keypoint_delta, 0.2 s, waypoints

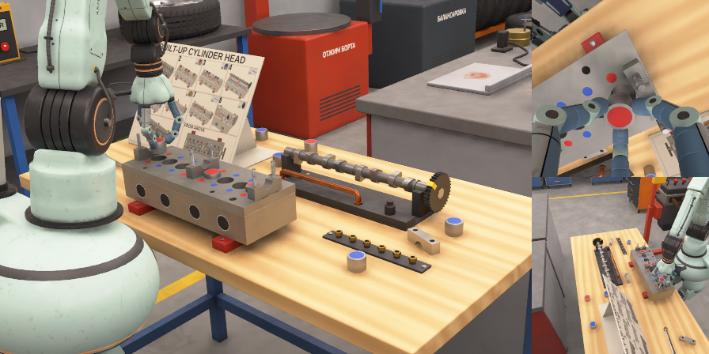R -274 511 1498, 0 100 1, 24 0 97, 28, tips 0 -23 146, 18 11 146, -19 11 146. Base. Camera 655, -2 38 92, 100 6 0

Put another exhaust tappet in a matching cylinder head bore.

R496511505504500513497500485t500525487i470481479m530483480 B500500500
